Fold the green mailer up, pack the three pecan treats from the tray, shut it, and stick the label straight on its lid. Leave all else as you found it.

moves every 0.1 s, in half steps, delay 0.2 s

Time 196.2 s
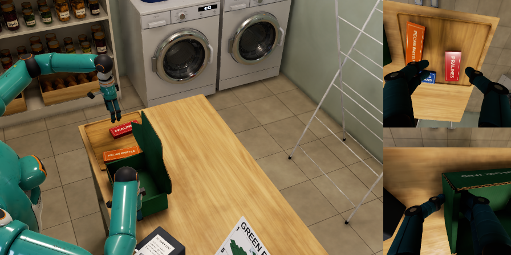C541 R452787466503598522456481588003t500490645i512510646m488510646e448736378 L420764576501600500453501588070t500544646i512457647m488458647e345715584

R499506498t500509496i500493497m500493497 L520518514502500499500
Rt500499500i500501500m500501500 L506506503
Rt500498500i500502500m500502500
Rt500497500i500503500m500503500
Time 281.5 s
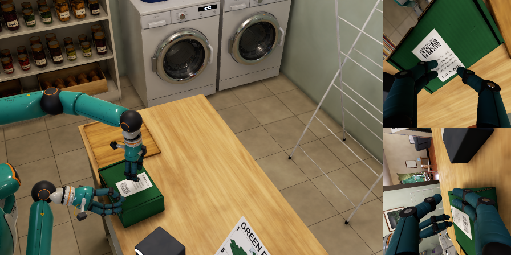C541 R441763458591538515463593493020t500481645i512518647m488518646e377794397 L452767495500600499520501598036t500527645i512474647m488474647e383710525

L491496489500436500500
L493498492500454500500
L498502497498474501500
hold
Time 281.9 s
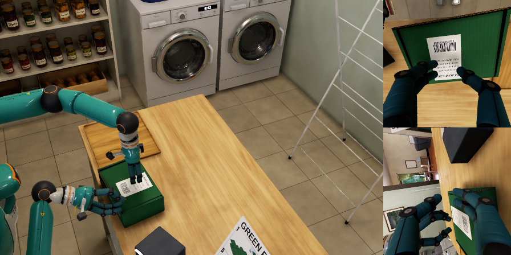C541 R441763458591538515463593493020t500481645i512518647m488518646e377794398 L449766491501600499461502592036t500527645i512474647m488474647e382710526

hold
hold
hold
hold
hold
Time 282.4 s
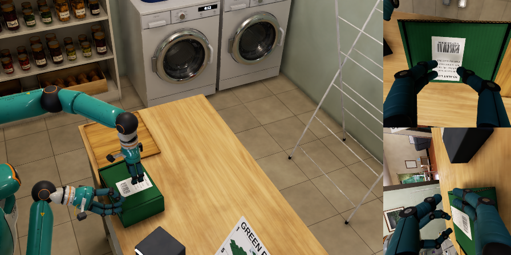C541 R441763458591538515463593493020t500481645i512518647m488518646e377794398 L449766491501600498454502589036t500527645i512474647m488474647e382710526

R499500498
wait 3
L494516497
L492530493
L494532497
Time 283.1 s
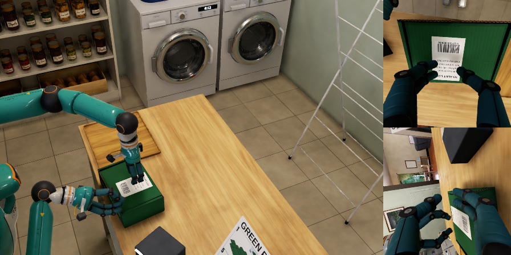C541 R441763458591538515463593493020t500481645i512518647m488518646e377794397 L449766491501600498454502589036t500527645i512474647m488474647e382710526

L497526499
L500524500
L500524500
L500516500
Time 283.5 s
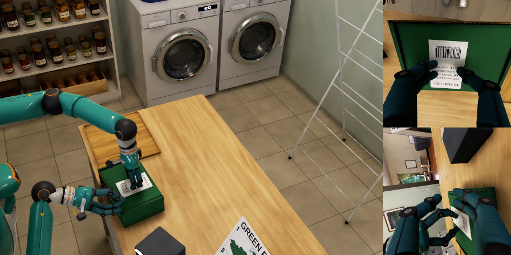C541 R441763458591538515463593493020t500481645i512518647m488518646e377794397 L448773490501600498454502589036t500527645i512474647m488474647e382714527

hold
L501502502
L500490500
L498478501
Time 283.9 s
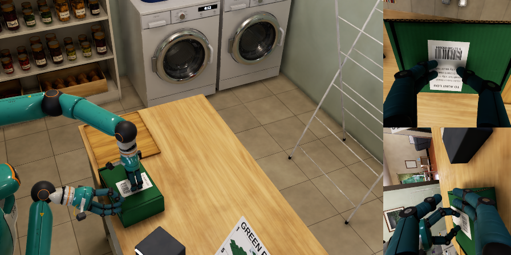C541 R440763458591538515463593493020t500481645i512518647m488518646e377794397 L448774490501600499454502589036t500527645i512474647m488474646e382715527

R500498500502500499500 L494472497
L470482485e491484517
L451496475e486490529
L464512481
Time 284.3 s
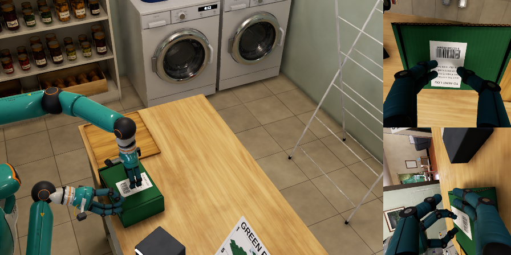C541 R441763458591538515463593494020t500481645i512518647m488518646e377794397 L447770490501600498454502589036t500527645i512474647m488474647e382713528

L487526494
L500526500
L500524500
L500516500
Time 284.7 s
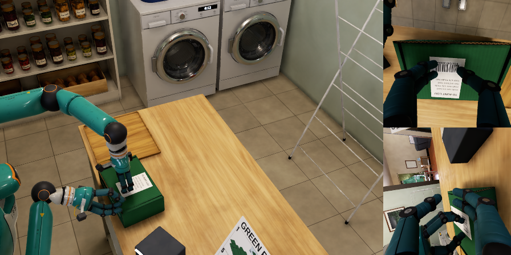C541 R441763458591538515463593494020t500481645i512518647m488518646e377794397 L441773486501600498454502589036t500527645i512474647m488474647e380713532

hold
L500500500
L500488500
L501478502500500500500t500500501
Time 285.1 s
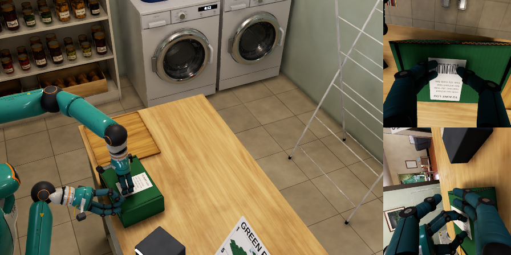C541 R440763458591538515463593494020t500481645i512518647m488518646e377794397 L441774486501600499454502589036t500527645i512474647m488474646e380714531

L507472505
L532482516
L560494528
L570500534
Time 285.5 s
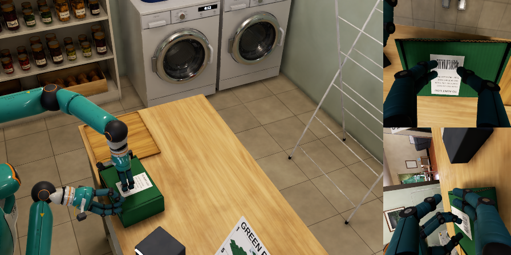C541 R441763458591538515463593494020t500481645i512518647m488518646e377794397 L442770487501600499454502589036t500527646i512474647m488474647e380712531

L567502533
L540512521
L513522506
L503526501
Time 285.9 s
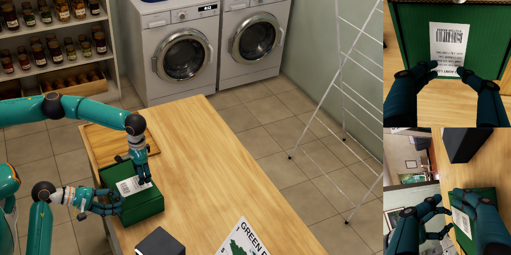C541 R441763458591538515463593494020t500481645i512518647m488518646e377794397 L456770494500600498454502589036t500527646i512474647m488474647e384713520

L500524500
R500500500 L500516500
hold
L502504499t500501500
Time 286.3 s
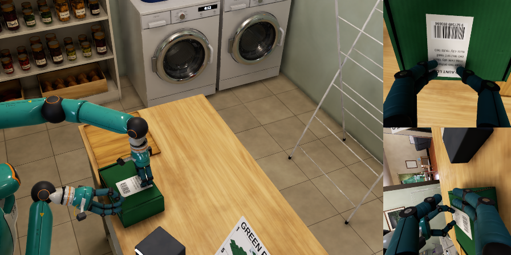C541 R440763458591537515463593494020t500481645i512518647m488518646e377794397 L456774495501600499454501589035t500526645i512474647m488474647e385715518

L500492500
L500478500
R500496500t500495500i500504500m500505500 L500462500t500504500i500496500m500496500
R499492494499502498500t500487500i500512500m500513500 L494448497t500507500i500493500m500493500e496466509
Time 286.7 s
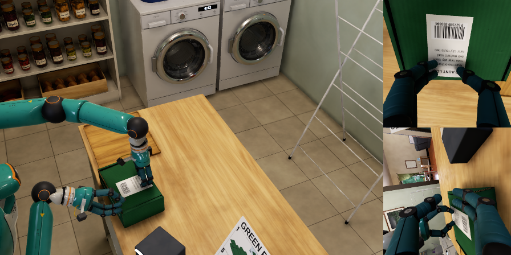C541 R441763458591538515463593494020t500481645i512518647m488518646e377794397 L457773495501600499454501589036t500527645i512474647m488474647e385715518

R498488489t500481500i500519500m500519500 L485438497499502498500t500504500i500496500m500496500e492460526
R496484486502504499500 L471434505499506491500t500509500i500490500m500490500e478462561
R497480483501504497500 L454432513499512487500t500509500i500491500m500491500e464462585
R497480483499504498500m500504500 L445434518500516484500
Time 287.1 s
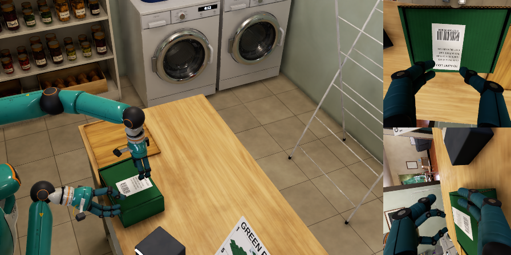C541 R441761456592537514463593494048t500467646i512532647m488532647e377794397 L454761494502600499455502589046t500533645i512469647m488469647e384708521

R497476479499506498500 L448442518500516484500
R496474477501506497500 L455452514499514487500
R498478480501504497500 L473474509500508493500
R500482484501504497500
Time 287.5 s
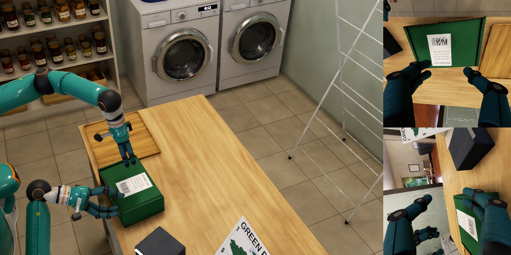C541 R440756452593535510465593496059t500461645i512538647m488537646e379793398 L443747498515599498466507594063t500541645i512461647m488461647e375701539

hold
hold
R500500500
hold
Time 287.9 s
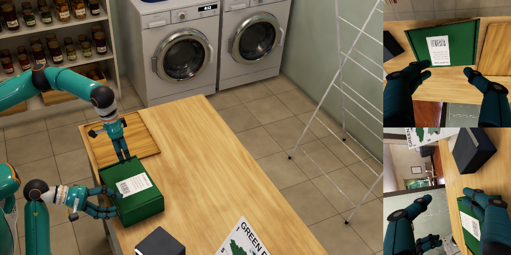C541 R440753449594534509466594497059t500461645i512538647m488538646e380793399 L441745499517599498468507595063t500541645i512460647m488460647e372699544

hold
hold
hold
hold
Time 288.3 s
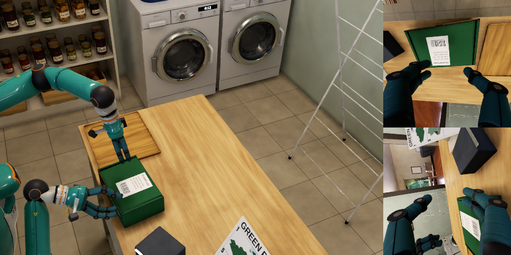C541 R440753449594534509466594497059t500461645i512538647m488538646e380792399 L441745499517599498468507595063t500541645i512460647m488460647e372699543

hold
hold
hold
hold
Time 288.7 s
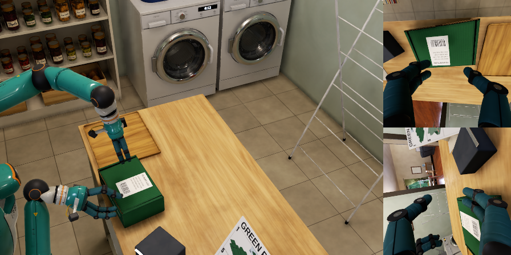C541 R440753449594534509466594497059t500461645i512538647m488538646e380792399 L441745499517599498468507595063t500541645i512460647m488460647e372699543

done
